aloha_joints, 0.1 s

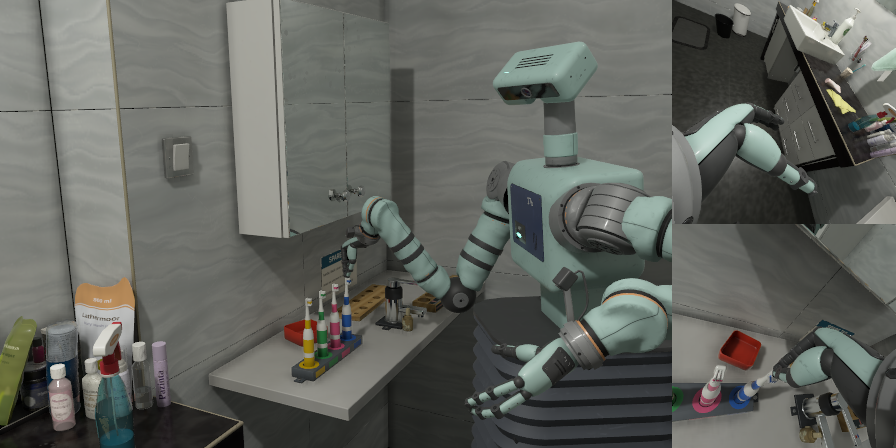R joints 25 3 10 124 31 -148 107, 443 -323 961, 17 7 -98, 42 -91 0, 0, tips 12 37 103, 14 43 106, 5 38 53. L joints -58 56 49 132 97 -38 96, 291 459 1033, 64 -68 -36, -52 -73 45, 81, tips 13 10 103, 18 -89 104, 3 -89 105. Torso joints 276. Base. Camera 510 1225 1401, -3 -98 -19, -100 3 -3
[-1.007, 0.981, 0.847, 2.303, 1.689, -0.664, 1.681, 1.00, 0.013, 0.010, 0.103, 0.018, -0.089, 0.104, 0.003, -0.089, 0.105, 0.437, 0.054, 0.176, 2.168, 0.540, -2.586, 1.862, 0.00, 0.012, 0.037, 0.103, 0.014, 0.043, 0.106, 0.005, 0.038, 0.053, 0.276, 0.000, 0.000, 0.000]

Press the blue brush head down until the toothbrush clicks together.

[-1.008, 0.985, 0.853, 2.306, 1.685, -0.665, 1.692, 1.00, 0.013, 0.010, 0.103, 0.018, -0.089, 0.104, 0.003, -0.089, 0.105, 0.437, 0.052, 0.176, 2.160, 0.532, -2.583, 1.860, 0.00, 0.015, 0.048, 0.100, 0.018, 0.026, 0.098, 0.005, 0.037, 0.053, 0.275, 0.000, 0.000, 0.000]
